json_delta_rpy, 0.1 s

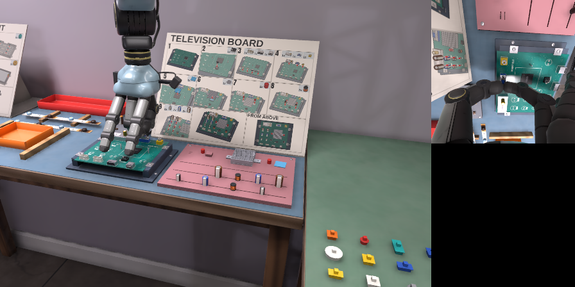R 689 -130 39, -4 0 -100, -99 9 4, 0, tips 0 -12 158, 30 124 157, 0 9 160, -30 124 157. Camera -27 -426 379, 89 14 -43, 16 -99 2

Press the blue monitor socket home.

{"arm": {"position": {"x": 0.4, "y": -0.9, "z": -3.0}, "rotation": {"roll": -0.2, "pitch": -0.2, "yaw": -0.2}, "index": {"index_x": 0.0, "index_y": -0.9, "index_z": 1.1}, "ring": {"ring_x": 0.0, "ring_y": -1.1, "ring_z": 1.1}}}
